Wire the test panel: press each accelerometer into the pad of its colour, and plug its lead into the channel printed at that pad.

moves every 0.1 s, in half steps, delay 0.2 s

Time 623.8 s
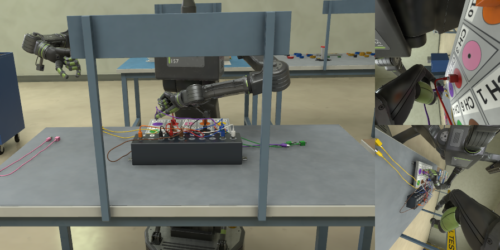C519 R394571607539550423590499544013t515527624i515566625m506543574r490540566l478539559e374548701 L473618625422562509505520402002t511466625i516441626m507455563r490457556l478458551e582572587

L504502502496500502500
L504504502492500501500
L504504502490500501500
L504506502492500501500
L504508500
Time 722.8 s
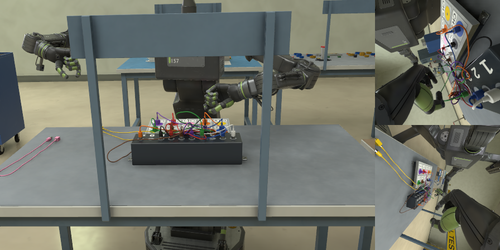C519 R394571606539550423590499544013t515527624i515566625m506543574r490540566l478539559e374548701 L518598567415545472531500405012t517472606i517434608m506457574r490460566l478461559e614577610

L505508482505494486500
L506512470508492479500
L509516461512490473500
L509518459512490471500
L509518459512488471500
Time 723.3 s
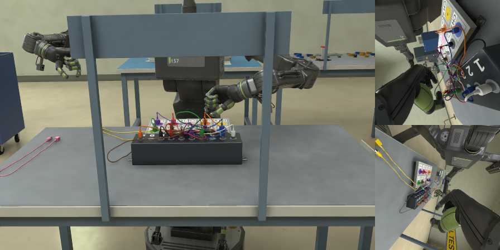C519 R394571607539550423590500544013t515527624i515566625m506543574r490540566l478539559e374548701 L519600564421553471535500406012t517472606i517434608m506457574r490460566l478461559e613576608

L509518461512488471500
L507518460512490471500
L505522464510490475500
L504530472507492481500
L503540484
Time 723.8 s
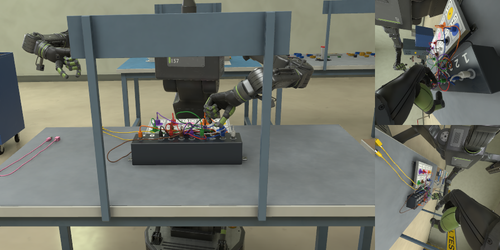C519 R394571607539550423590499544013t515527624i515566625m506543574r490540566l478539559e374548701 L521607551443578472544501410012t517472606i517434608m506457574r490460566l478461559e604573599

L501544492500498496500
L500540498e492512499
L502530500e496506500
hold
L502504502
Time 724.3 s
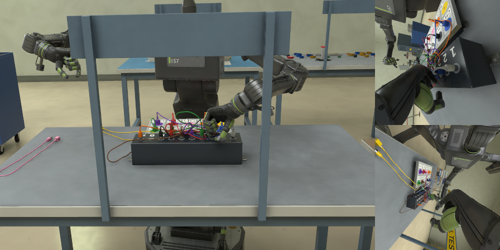C519 R394571607539550423590499544013t515527624i515566625m506543574r490540566l478539559e374548701 L521618547450582473547500412012t517472606i517434608m506457574r490460566l478461559e599575596

hold
hold
L504498506
L505498512
L505498516
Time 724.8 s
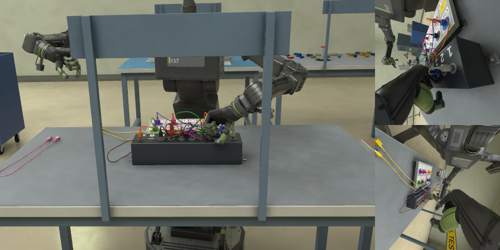C519 R394571607539550423590499544013t515527624i515566625m506543574r490540566l478539559e374548701 L521619547450582473547500412012t517472606i517434608m506457574r490460566l478461559e599575596

L505498518
L505498516
L505498514
L504496506
L502494498
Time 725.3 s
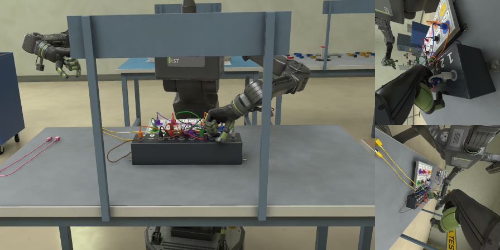C519 R394571607539550423590499544013t515527624i515566625m506543574r490540566l478539559e374548701 L522619551450582473547500412012t517472606i517434608m506457574r490460566l478461559e602576598

L501492492i500501499
L499486488
L501472492
L502458498500500502500
L502452506498502504500
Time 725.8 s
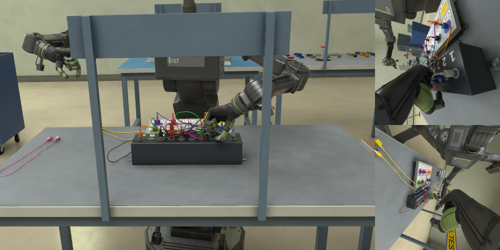C519 R394571607539550423590499544013t515527624i515566625m506543574r490540566l478539559e374548701 L522617550450582473547500412011t517472606i517434607m506457574r490460566l478461559e601575597

L499454516497504508500
L498462524493506516500
L500472530490508523500e530500522
L499478534490510527500
L497480538488510527500
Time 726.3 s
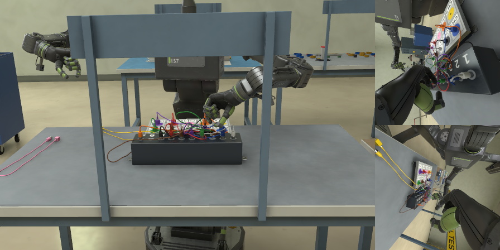C519 R394571607539550423590499544013t515527624i515566625m506543574r490540566l478539559e374548701 L521606553442576472544500410011t517472606i517435607m506457574r490460566l478461559e604573598

L495482540488510527500
L495482540488510527500
L495484536490510527500
L496486532490510523500
L498488526493508517500
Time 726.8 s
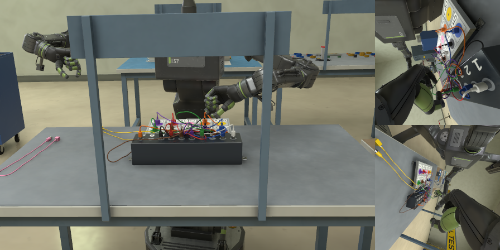C519 R394571607539550423590499544013t515527624i515566625m506543574r490540566l478539559e374548701 L519600563423556471536500407011t517472606i517435607m506457574r490460566l478461559e612575606

L499490518495504512500
L499496510498502506500
L502498504
hold
hold
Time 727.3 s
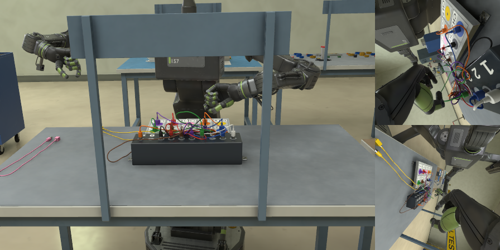C519 R394571607539550423590499544013t515527624i515566625m506543574r490540566l478539559e374548701 L518598568415545472531500405011t517472606i517435607m506457574r490460566l478461559e615577611

L494500479t500501500i500498500
L487500461
L485504459e466506469
L488504467e474502476
L495502482e485502487
L500500496e494502496
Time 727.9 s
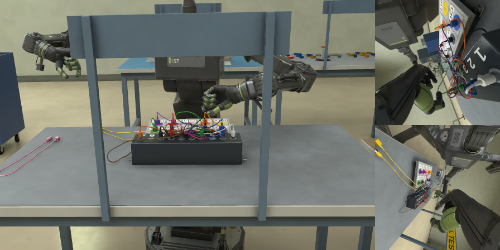C519 R394571607539550423590499544013t515527624i515566625m506543574r490540566l478539559e374548701 L515599561415545472531500405013t517473606i518433607m506457574r490460566l478461559e610579606

hold
hold
L500520500
L498542500
L496554500
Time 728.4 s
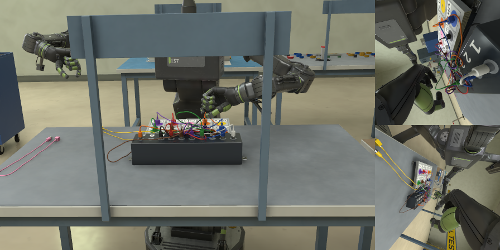C519 R394571607539550423590500544013t515527624i515566625m506543574r490540566l478539559e374548701 L514599559415545472531500405013t517473606i517433607m506457574r490460566l478461559e608579604

L494554498
L490546497
L490532499e486510495
L494516500
hold
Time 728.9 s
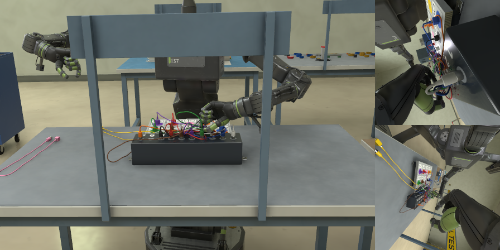C519 R394571607539550423590499544013t515527624i515566625m506543574r490540566l478539559e374548701 L512612558415545472531500405013t517473606i517433607m506457574r490460566l478461559e604585605

hold
L502500502500500502500
hold
Lt501501500
Lt501495500i500504500
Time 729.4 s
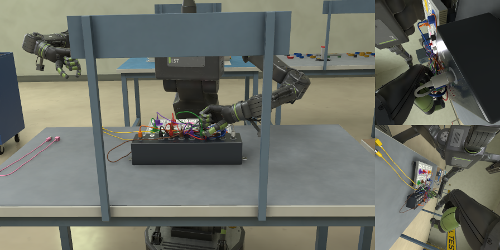C519 R394571607539550423590499544013t515527624i515566625m506543574r490540566l478539559e374548701 L512614557415545472531500405013t517473606i517433607m506457574r490460566l478461559e603585604

hold
Li500505500
Lt500498500i501505500
Lt500499500i501505500
Lt500499500i501505500
Lt500503500i500505500
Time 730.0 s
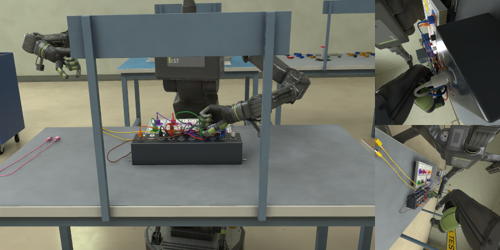C519 R394571607539550423590499544013t515527624i515566625m506543574r490540566l478539559e374548701 L512614557415545472531500405006t518469607i518437608m506457574r490460566l478461559e603585604

Li500505500
Li500505500
Lt501488495i502509494m500500499r500500499l500500499
Lt503476488i504518486m500500497r500500497l501500497
Lt504469480i506524478
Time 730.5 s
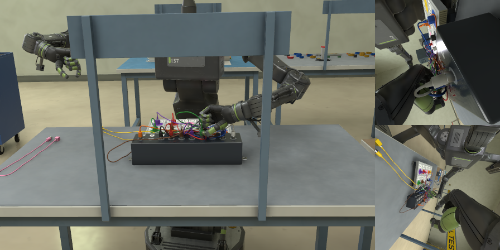C519 R394571607539550423590499544013t515527624i515566625m506543574r490540566l478539559e374548701 L512614558415545472531500405006t517471607i518444608m506457574r490460566l478461559e603585605

Li506525479m500500497r500500497l501499497
Lt504471480i506526478m500500497r500500497l501499497
Lm500500497
Lt505471479i507527477m500500497r500500497l500500498
Lt505471478i507528476m500500497r500500497l500500498
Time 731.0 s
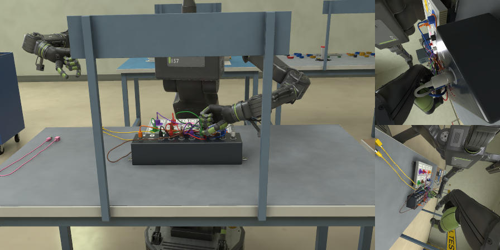C519 R394571607539550423590499544013t515527624i515566625m506543574r490540566l478539559e374548701 L512614557415545472531500405000t517465606i519443608m506457570r490460562l479460555e603585605

L500498502
L500496502m500500497r500499498l500499498
L500492502
L500486502
L500482502i507529475m500499499r499499499l500499499
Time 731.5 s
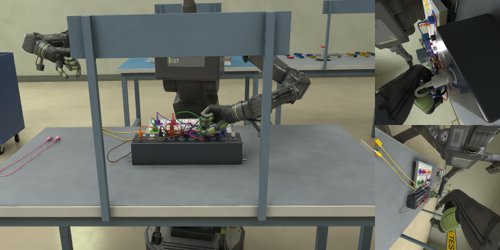C519 R394571607539550423590499544013t515527624i515566625m506543574r490540566l478539559e374548701 L512614557415545472531500405000t517465606i518443609m506457566r490460558l479460553e604585605

L500478504
L502478504
L502482502m500499499r500499499
L502480500
L502474500
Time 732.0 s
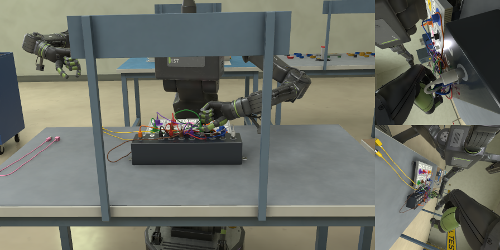C519 R394571607539550423590499544013t515527624i515566625m506543574r490540566l478539559e374548701 L511611558415544472531500405000t517464606i518443609m506456563r490458557l478459551e604584604

L504472500
L504480502
hold
hold
hold
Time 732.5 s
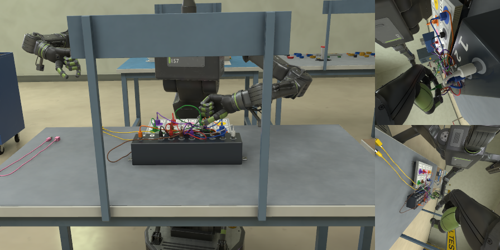C519 R394571607539550423590499544013t515527624i515566625m506543574r490540566l478539559e374548701 L511605557415545472531500405000t517464606i518443609m506455562r490458556l478458551e605582604

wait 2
L492510503
L484520505
L488524505
L496522504e496504498
L502516502
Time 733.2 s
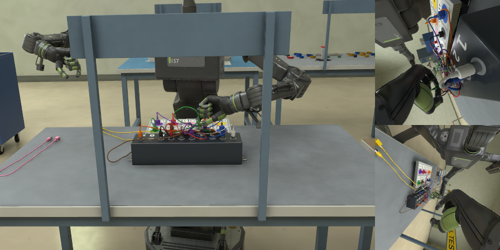C519 R394571607539550423590499544013t515527624i515566625m506543574r490540566l478539559e374548701 L510607558415545472531500405000t517464606i518443609m506455562r490458556l478458551e603583604

L504506502
L510502507
L513500511
L515498513
L515496513
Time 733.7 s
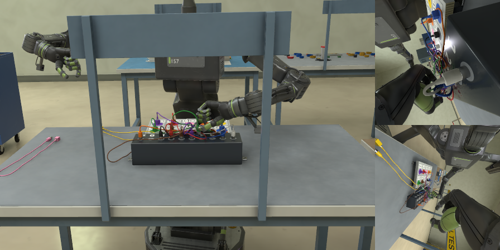C519 R394571607539550423590499544013t515527624i515566625m506543574r490540566l478539559e374548701 L509611558415545472531500405000t517464606i518443609m506455562r490458556l478458551e604584604

L517498513
L517498513
L515498511
L515498513
L515498513
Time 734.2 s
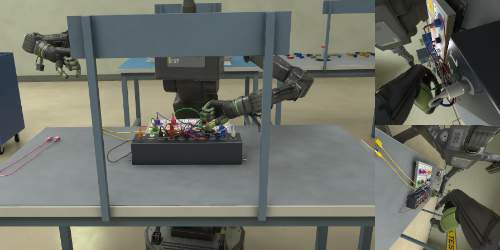C519 R394571607539550423590499544013t515527624i515566625m506543574r490540566l478539559e374548701 L513611562415545472531500405000t517464606i518443609m506455562r490458556l478458551e608583607

L515498511
L508484507
L500472498
L491470483
L482478473
